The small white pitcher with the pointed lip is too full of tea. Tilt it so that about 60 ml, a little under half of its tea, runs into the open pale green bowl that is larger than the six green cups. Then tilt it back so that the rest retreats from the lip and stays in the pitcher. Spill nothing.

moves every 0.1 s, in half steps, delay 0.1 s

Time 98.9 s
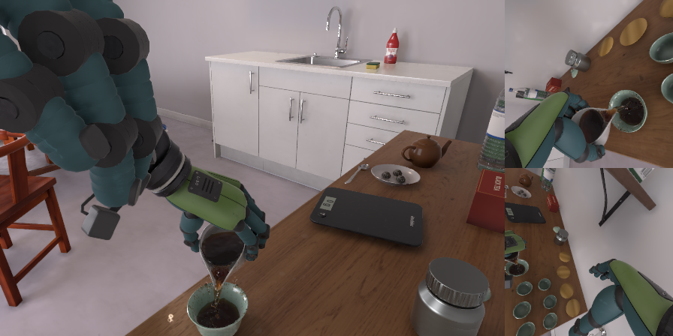C525 R474513277501600500599499511096t515488623i521606624m504606625r487607622l472604602e400513223 L488580345502593536401497513066t516493625i521412625m504411625r487416622l472416609e422549405

hold
hold
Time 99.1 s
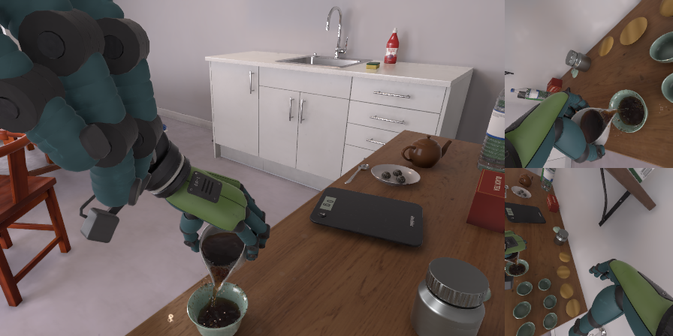C525 R474513277501600500599499511096t515488623i521606624m504606625r487607622l472604602e400513223 L488579345503593537401497513066t516493625i521412625m504411625r487416622l472416609e423549404

hold
L498498500496500502500
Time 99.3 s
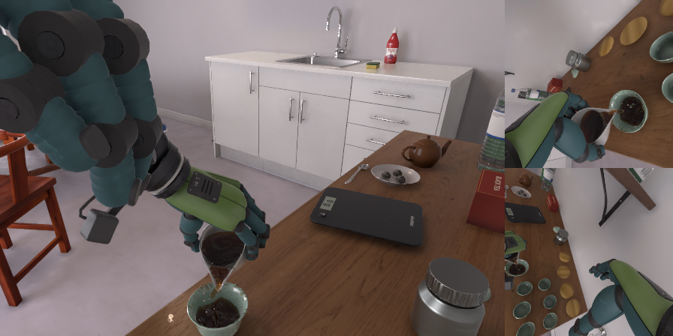C525 R474513277501600500599499511096t515488623i521606624m504606625r487607622l472604602e400513223 L488579345503593537401497513066t516493625i521412625m504411625r487416622l472416609e423549404

L498498502492500501500
L499500506486500503500
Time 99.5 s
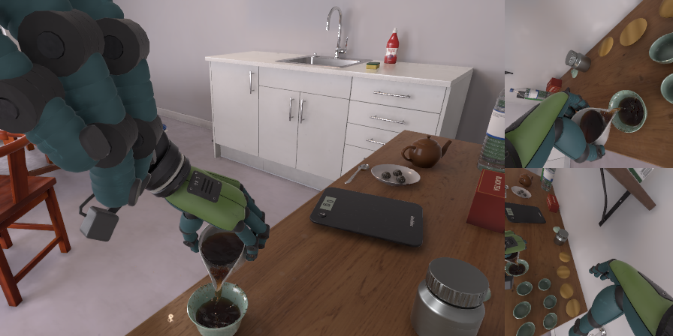C525 R474513277501600500599499511096t515488623i521606624m504606625r487607622l472604602e400513223 L488579345502594535401497513066t516493625i521412625m504411625r487416622l472416609e423549404

L501500508480500502500t499469495e487496529
L501498510476500502500
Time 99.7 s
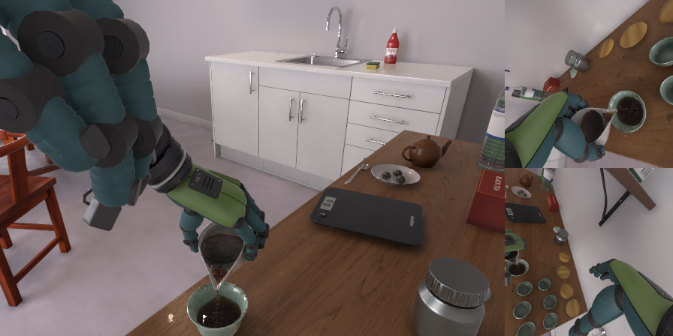C525 R474513277501600500599499511096t515488623i521606624m504606625r487607622l472604602e400513223 L488580345501596529401497514066t516493625i521412625m504411625r487416622l472416609e421549406

L501500510472500504500
L501498508468500503500
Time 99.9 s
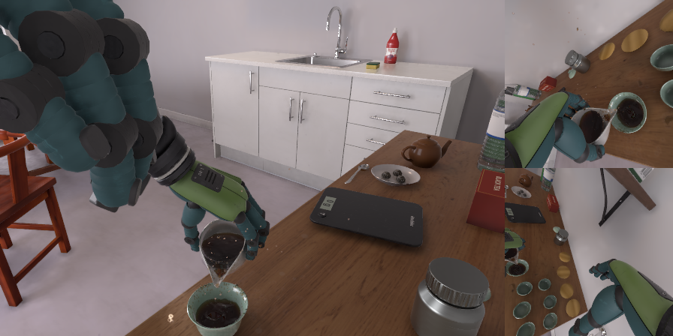C525 R474513277501600500599499511096t515488623i521606624m504606625r487607622l472604602e400513223 L488580346500598520401497514066t516493625i521412625m504411625r487416622l472416609e420549410

L499496506464500503500
L499494506464500503500
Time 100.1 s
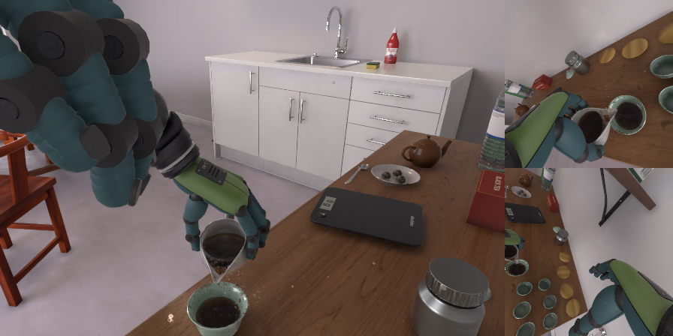C525 R474513277501600500599499511096t515488623i521606624m504606625r487607622l472604602e400513223 L488580346499600507401498514066t516493625i521412625m504411625r487416622l472416609e417549413

L502494504464500503500
L502494504466500503500
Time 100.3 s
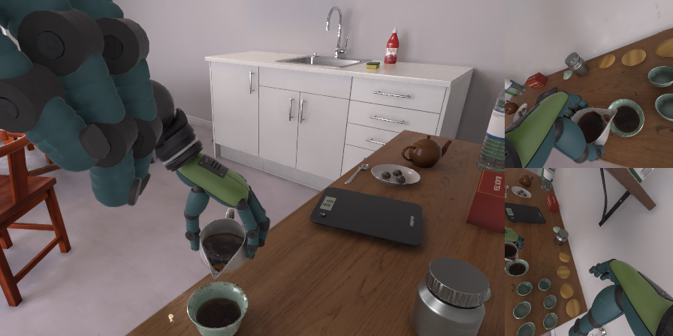C525 R474513277501600500599499511096t515488623i521606624m504606625r487607622l472604602e400513223 L488579346497600494401498514066t516493625i521412625m504411625r487416622l472416609e413549417

L501496506468500503500
L504496504474498504500
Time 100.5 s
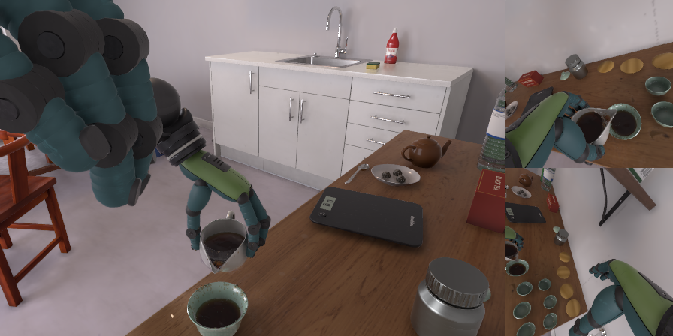C525 R474513277501600500599499511096t515488623i521606624m504606625r487607622l472604602e400513223 L488578346496598481401499515066t516493625i521412625m504411625r487416622l472416609e410550420

L508496505478496502500
L516494505484492501500
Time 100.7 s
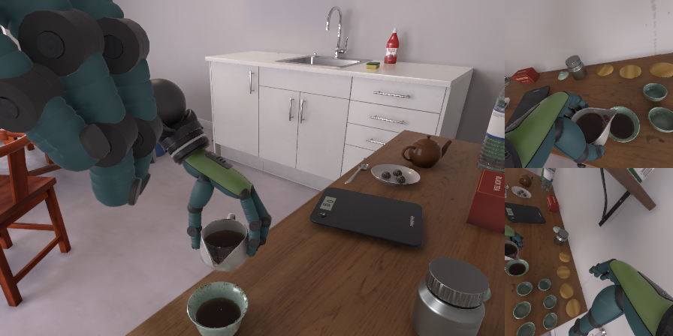C525 R474513277501600500599499511096t515488623i521606624m504606625r487607622l472604602e400513223 L488578346495596471401499514066t516493625i521412625m504411625r487416622l472416609e408550422

L522496506492488501500
L532496505496484500500
